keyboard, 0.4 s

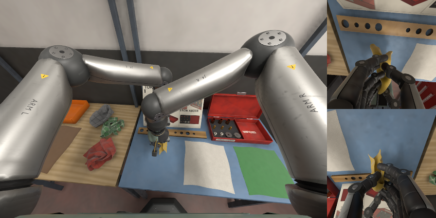R -20 516 279, 1 98 19, -100 0 7, 1, tips 0 -9 145, 23 -1 145, 0 10 148, -23 1 146. L -15 516 363, -2 98 -18, 100 1 -7, 0, tips 0 9 144, 23 6 144, 0 -9 148, -23 4 144. Base. Head 0 45. Camera 671, 0 71 70, 100 0 0

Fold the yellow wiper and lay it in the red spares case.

R> d8 r16 s1 q7 x1 L> a2 r16 s2 q7
